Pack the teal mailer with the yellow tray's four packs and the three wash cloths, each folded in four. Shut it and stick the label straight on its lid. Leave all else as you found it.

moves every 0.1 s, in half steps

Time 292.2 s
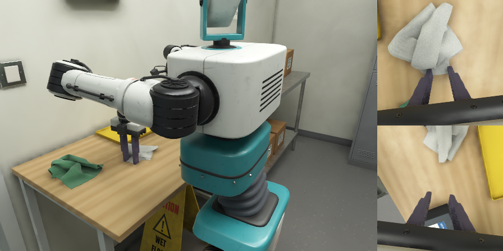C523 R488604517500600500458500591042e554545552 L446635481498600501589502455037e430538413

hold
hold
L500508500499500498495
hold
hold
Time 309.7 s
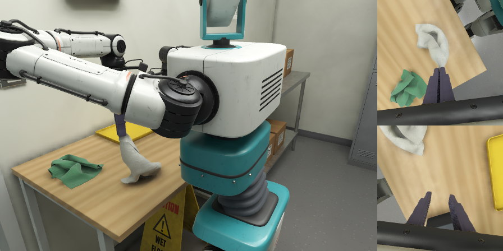C523 R484604506500600500452500588042e546545551 L450590442500600500552500414002e423516373

R492500461499492498500 L490538462
R491500456500492500500 L490538462
R489500455500494500500 L492538461
R491500456500494500500 L491536463500502500500
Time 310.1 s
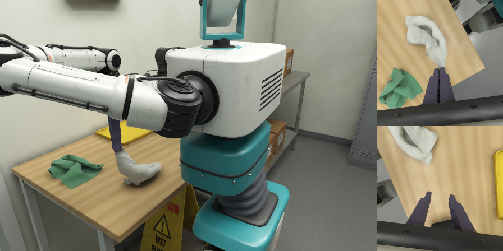C523 R482604498500600500448500585042e537545549 L448597435500600500551500414002e422521365

R492500461500494500500 L491538463
R495500471500496500500 L491538463
R495500481 L493538462e504516463
R496500485500498500500 L493536462
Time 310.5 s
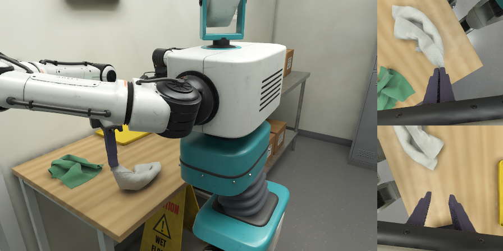C523 R481604491500600500445500584042e531545546 L446607425500600500551500414002e422526356

R497500487 L490536462
R499500486500498500500 L491538463
R499500486 L491538463
R497500487500498500500 L491538463
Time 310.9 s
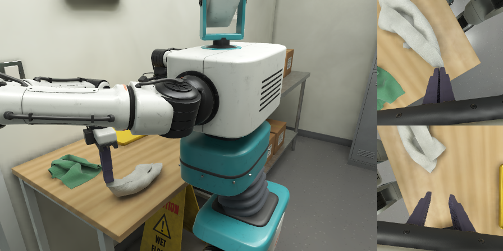C523 R480604488500600501444500583042e528545545 L444615417500600500551500414002e423531347

R496500485 L491538463
R497500484500498500500e489494496 L491536463
R499500486e488492494 L491536463
R498500488498498501500 L493530469e513512472
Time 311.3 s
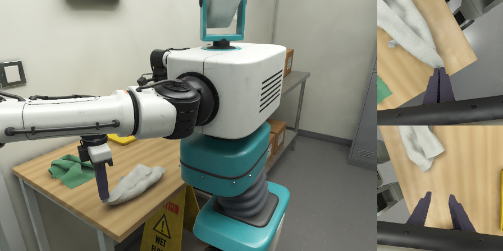C523 R480604485500600501443499582042e525544544 L442623409500600500551500414002e426537339

R498500491 L495520478
L497508490
hold
hold
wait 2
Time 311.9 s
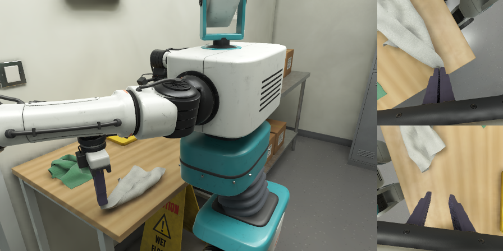C523 R480604484499600500443500582042e525544544 L441625407500600500551500414002e427537336

hold
L498500501
hold
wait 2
R495498494500506500500
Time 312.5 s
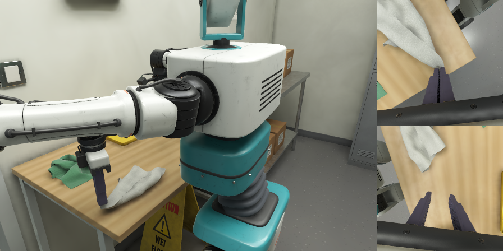C523 R480604484499600500443500582042e525544544 L441625407500600500551500414002e427537336

R488498489500514500500
R481496482500524500500
R477496478500530500500
R477494475500532500500
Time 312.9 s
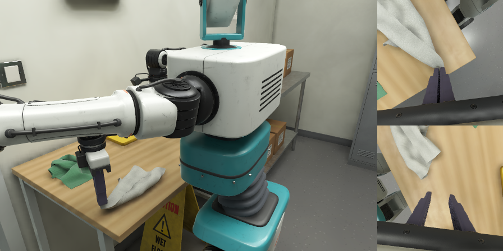C523 R476603481500600500454500589042e520544541 L441625407500600500551500414002e427537336

R477494475500532500500
R476496476500532500500
R476496476500532500500
R476494476500532500500
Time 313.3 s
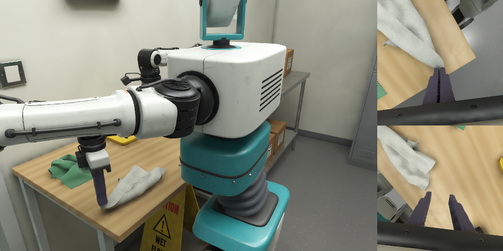C523 R470602475500600500481500598042e513543536 L441625407500600500551500414002e427537336

R476494476500532500500
R476496476498532501500
R476496476498532501500
R476494476500534500500
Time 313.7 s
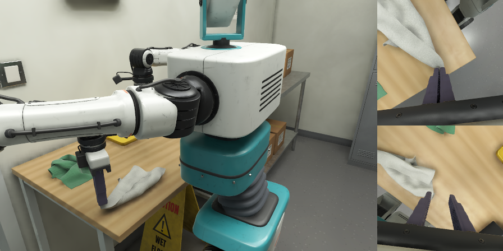C523 R465601470500600500505500600042e507542531 L441625407500600500551500414002e427537336

R477494475500534500500
R477496475500532500500
R476496476500532500500
R476496476500532503500
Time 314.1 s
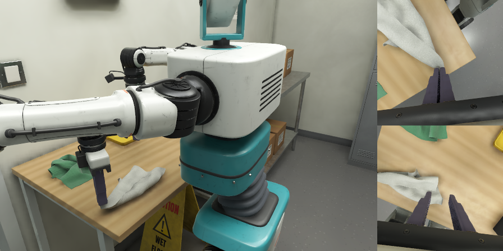C523 R460600465501600500528500596042e501541526 L441625407500600500551500414002e427537336

R476496476500530503500
R482496481500524500500
R487496487500518500500
R492498493
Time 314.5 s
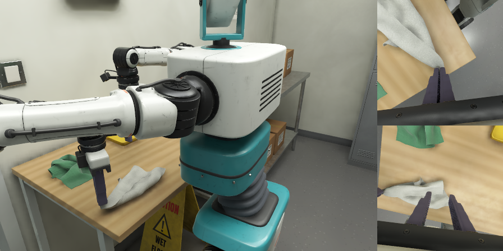C523 R455599460500600500548499587042e498540521 L441625407500600500551500414002e427537336

hold
R500500500500500500500
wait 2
R502504499500494500500
R503506500500486500500
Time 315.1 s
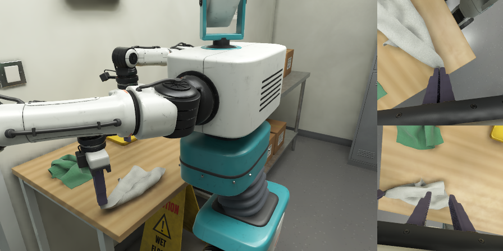C523 R455599460500600500548500588042e498541521 L441625407500600500551500414002e427537336

R504510502500476500500
R504514502500470500500
R506516501500470500500
R506514501500470500500
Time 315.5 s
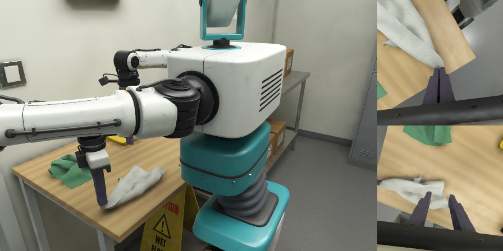C523 R456602460500600500529500596042e498542522 L441625407500600500551500414002e427537336

R504514502500468500500
R504514502500468500500e503504503
R506514501500468500500e503502503
R506514501500468500500e504504505
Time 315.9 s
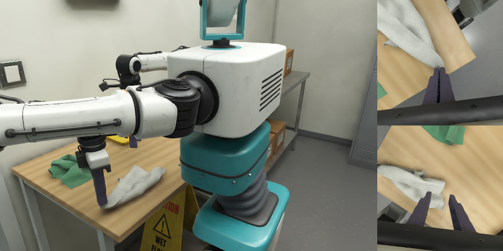C523 R457605460500600500505500600042e499544522 L441625407500600500551500414002e427537336

R506516501500470500500e503506503
R503516500500470500497
R503516500500468500497
R506514501500468500500
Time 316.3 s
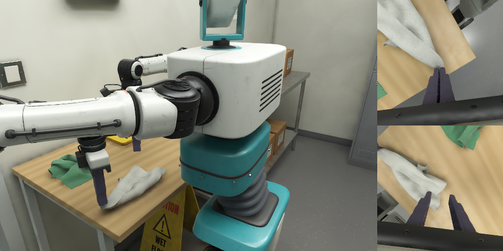C523 R458608460500600500484500599042e499545523 L441625407500600500551500414002e427537336

R506516501500468500500
R503516500500468500500
R503516500500470500500
R503518500500470500500
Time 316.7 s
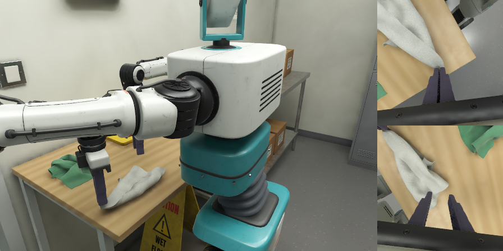C523 R459612460500600500457500590039e500547523 L441625407500600500551500414002e427537336

R503518500500468500500
R503518500500468500500
R503520500500470500500
R503522500500470500500
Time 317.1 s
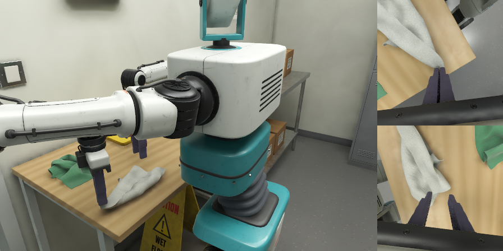C523 R460616460500600500439500579039e500549524 L441625407500600500551500414002e427537336

R502522499500468500500
R500522497500468500500
R500524497500468500500
R499526498500470500500
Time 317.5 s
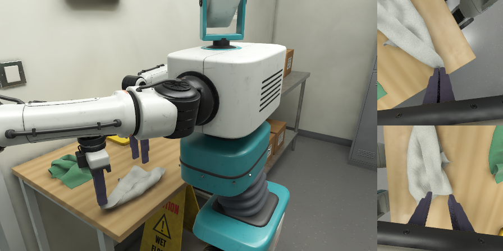C523 R460622460500600500420500560039e500552523 L441625407500600500551500414002e427537336

R499526498500470500500e500502500
R499526498500470500500
R499520498500476500500
R500514497500482500500
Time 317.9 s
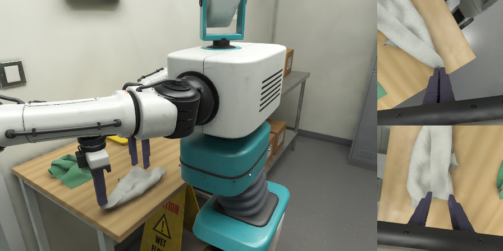C523 R460627460500600500409500541039e500553523 L441625407500600500551500414002e427537336

R499506498
hold
hold
hold
R502504499500496500500
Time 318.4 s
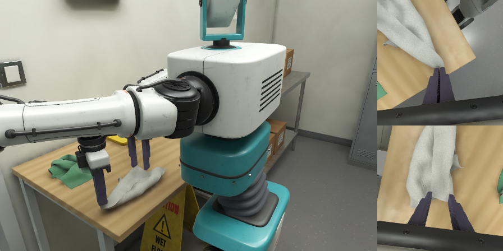C523 R460628459500600500407500537039e500553522 L441625407500600500551500414002e427537336

R502510499500494500500
R502516499500492500500
R502518499500490500500
R502518499500492500500
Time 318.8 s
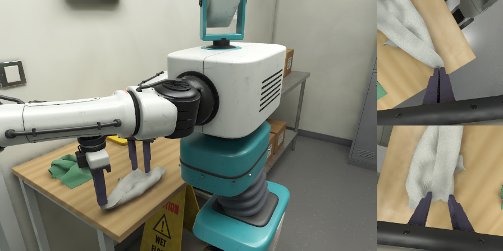C523 R460631459500600500405500531039e500555522 L441625407500600500551500414002e427537336

R502518499500494500500
R502516499
R503518500
R500516500500500500500
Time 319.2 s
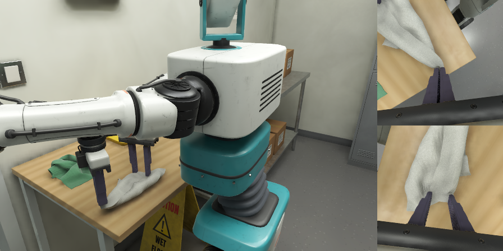C523 R460635459500600500404500529039e500557522 L441625407500600500551500414002e427537336

R500508500
hold
hold
R501506502499500498493
hold
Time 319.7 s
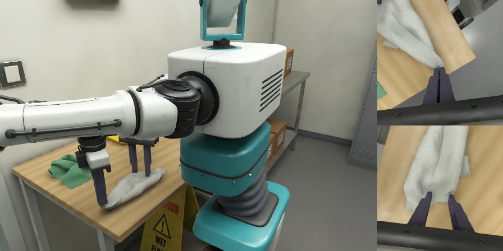C523 R460635459500600500404500528039e500557522 L441625407500600500551500414002e427537336

hold
R500506500502500499504
hold
R501506502500500500495
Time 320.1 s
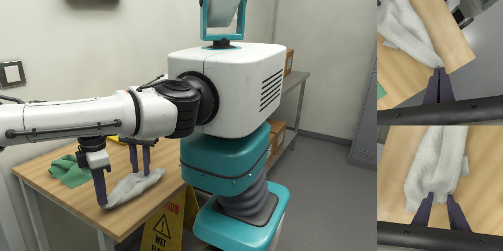C523 R460635459500600500404500528033e500557522 L441625407500600500551500414002e427537336

hold
hold
hold
hold
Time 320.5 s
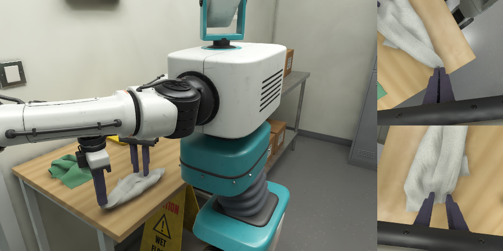C523 R460635459499600500404499528027e500557522 L441625407500600500551500414002e427537336

hold
R503506500500500497494
hold
hold
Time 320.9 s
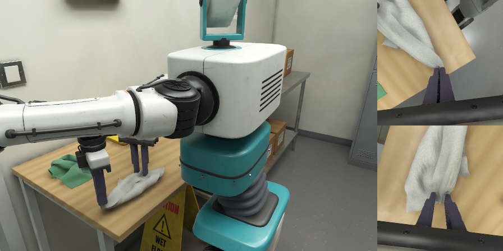C523 R460635459499600500404499528022e500557522 L441625407500600500551500414002e427537336

hold
R503506500500500500494
hold
hold
R503506500500502497500
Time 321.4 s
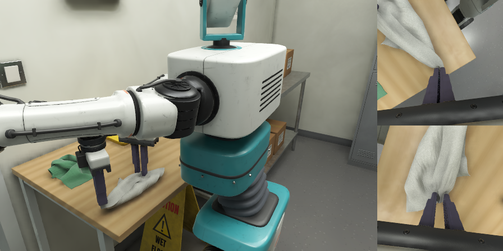C523 R460635459499600500404499528016e500557522 L441625407500600500551500414002e427537336

R503506500500502497494
hold
hold
hold
R503506500499500498497
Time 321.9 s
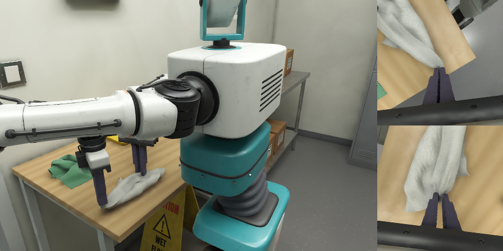C523 R460635459499600500404499529010e500557522 L441625407500600500551500414002e427537336

hold
hold
hold
R503508500502500499495
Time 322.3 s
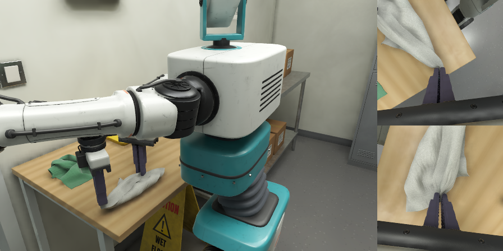C523 R460634459499600500404499529002e500557522 L441625407500600500551500414002e427537336

hold
hold
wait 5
R506494501 L498494501500498500500
R507480502 L500486500500494500500
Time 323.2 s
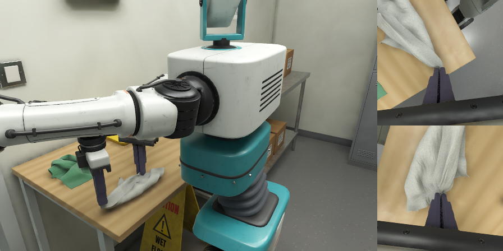C523 R460634459499600500404499529002e500557522 L441625407500600500551500414002e427537336

R507460502 L501474502500490500500
R510444502500502500500 L503464503500486500500
R512440503500504500500 L504458505498486501500
R514442504500506500500 L505452506499486498500
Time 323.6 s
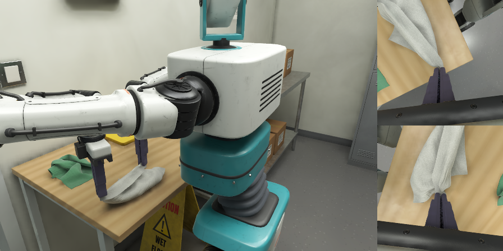C523 R462623459499600500405499530002e501552524 L442617408499600500559501419002e428535336

R517444505499508498500 L506448508499488498500
R517442505500510497500e503466507 L505448509500488500500
R517442505502510499500e505464509 L505454509500490500500
R518444503500510500500e506468511 L505462506500490500500
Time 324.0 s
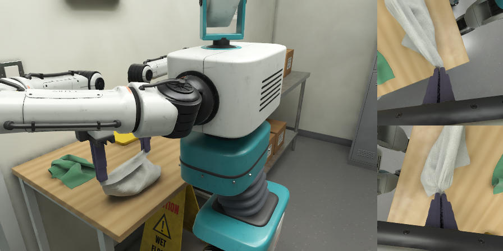C523 R466610460500600500407500537002e502544526 L443606410500600500566500425002e428530336

R519444505500510500500e508470509 L505466506500492500500e500490503
R519444505500508500500e508470507 L505464506499492498500e501480507
R519444505500510497500e508470507 L506458511499490498500e499474511
R519446508500510497500e509470508 L508452514500490500500e500472516
